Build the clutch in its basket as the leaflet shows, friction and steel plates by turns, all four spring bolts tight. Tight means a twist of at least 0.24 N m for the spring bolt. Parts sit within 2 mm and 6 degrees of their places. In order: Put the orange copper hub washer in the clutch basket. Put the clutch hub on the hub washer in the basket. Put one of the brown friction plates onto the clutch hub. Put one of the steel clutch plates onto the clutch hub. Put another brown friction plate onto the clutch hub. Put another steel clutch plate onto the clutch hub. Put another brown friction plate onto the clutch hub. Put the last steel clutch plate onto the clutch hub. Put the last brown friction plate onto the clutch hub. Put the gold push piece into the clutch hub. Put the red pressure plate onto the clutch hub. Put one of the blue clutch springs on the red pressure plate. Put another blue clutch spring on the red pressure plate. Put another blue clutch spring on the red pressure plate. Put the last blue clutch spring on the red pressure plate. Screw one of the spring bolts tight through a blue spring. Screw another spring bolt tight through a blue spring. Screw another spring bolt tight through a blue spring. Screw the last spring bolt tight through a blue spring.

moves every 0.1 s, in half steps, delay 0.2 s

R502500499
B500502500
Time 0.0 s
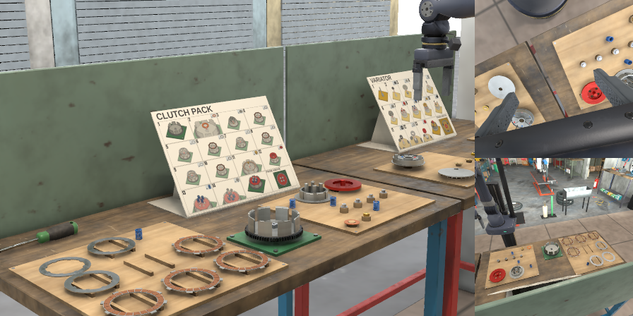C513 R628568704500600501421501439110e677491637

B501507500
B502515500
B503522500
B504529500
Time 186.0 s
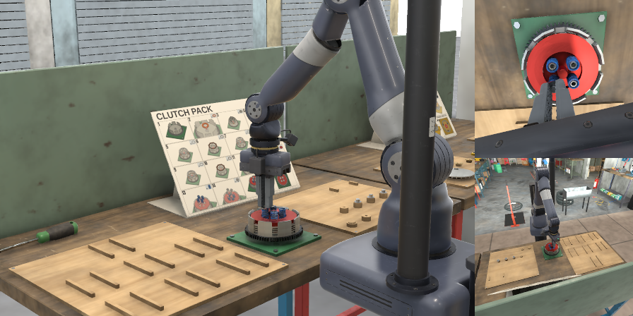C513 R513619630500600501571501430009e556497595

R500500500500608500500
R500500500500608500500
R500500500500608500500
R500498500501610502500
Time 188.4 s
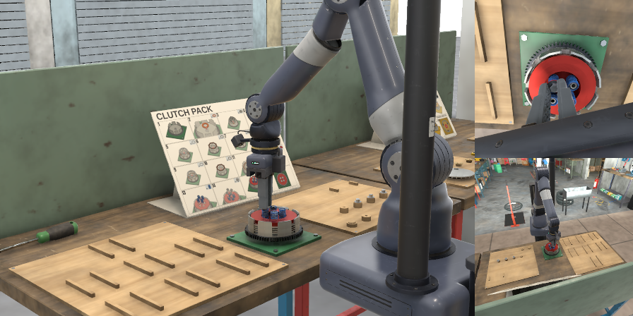C513 R513619630500600501542500591017e556497595

R503500501500492500500
R503500501500456500500
R502500499500416500500
R502500499500396500500
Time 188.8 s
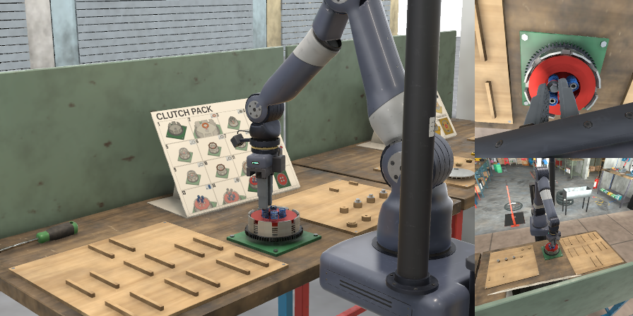C513 R513619630500600501537500593016e556497595

R502500499500394500500
R502498499500392500500
R500498500500392500500
R500498500500392500500
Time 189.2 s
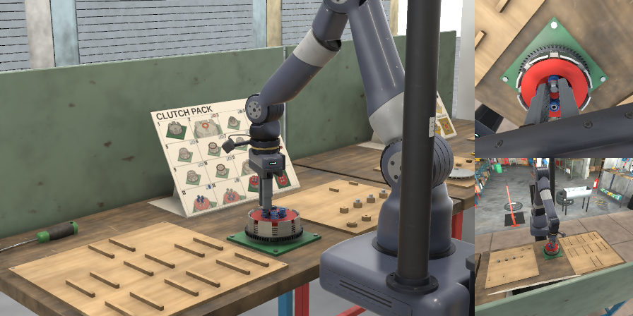C513 R513619630500600500453500588016e556497595

R502500499500394500500
R503500501500394500500
R503500501500392500500
R502498499500392500500
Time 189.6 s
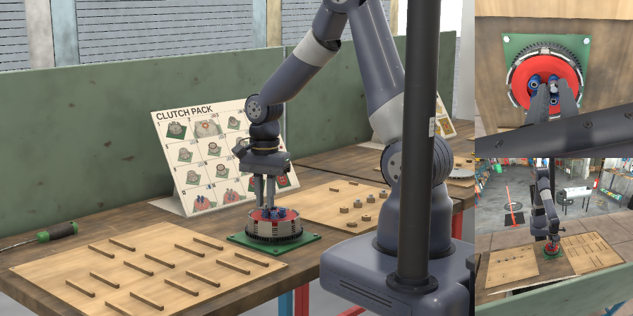C513 R513619630500600501404500527016e556497595

R502498499500392500500
R502498499500394500500
R502500499500392500500
R502500499500394500500
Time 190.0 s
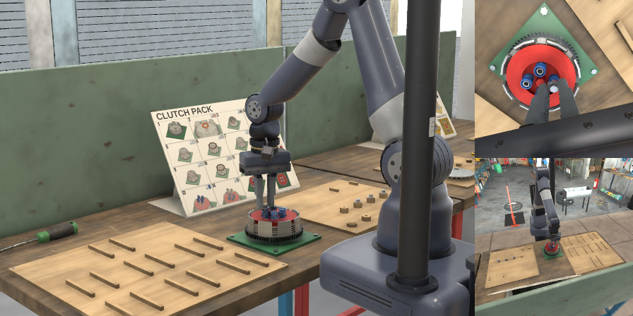C513 R513619630500600501409500458016e556497595

R501500502500394500500
R501498502500392500500
R502498499500392500500
R502498499500394500500
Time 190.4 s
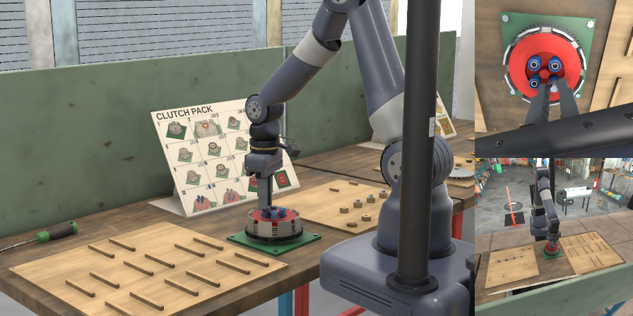C513 R513619630500600501467501406016e556497595

R502500499500392500500
R502500499500392500500
R502500499500394500500
R503498501500392500500
